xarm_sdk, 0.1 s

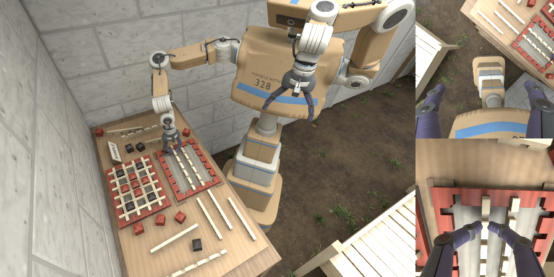R 339 -423 851, 1 4 -100, -76 65 2, 5, tips 0 -11 145, 0 11 145. L 343 51 1270, 0 0 -100, 0 -100 0, 126, tips 0 75 146, 0 -74 147. Base. Camera 952 -1 1718, -64 -24 -73, -37 93 1
right.set_servo_cartesian([339.0, -422.7, 850.6, 179.1, 2.2, -130.7])
right.set_gripper_position(35)
right.move_thumb(0.0, -10.7, 144.7)
right.move_index(0.0, 11.0, 145.5)
left.set_servo_cartesian([342.8, 51.1, 1270.2, -179.9, 0.1, 0.0])
left.set_gripper_position(850)
left.move_thumb(0.0, 74.6, 146.0)
left.move_index(0.0, -74.0, 146.6)
base.move(0.0, 0.0, 0.0)

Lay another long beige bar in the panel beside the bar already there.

right.set_servo_cartesian([338.7, -423.5, 845.8, 179.2, 2.5, -130.7])
right.set_gripper_position(0)
right.move_thumb(0.0, 14.1, 130.4)
right.move_index(0.0, -25.3, 121.1)
left.set_servo_cartesian([342.7, 51.0, 1270.2, -179.9, 0.1, 0.0])
base.move(0.1, 0.0, 0.0)
